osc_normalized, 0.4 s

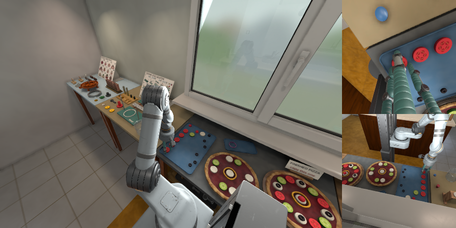R 360 -276 20, 0 0 -100, 36 -93 0, 42. Base. Camera -4 104 761, 51 -59 -63, -76 -65 0

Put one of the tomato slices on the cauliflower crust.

[-0.086, -0.037, 0.199, -0.002, 0.000, -0.027, 0.37, 0.000, 0.000, 0.000]
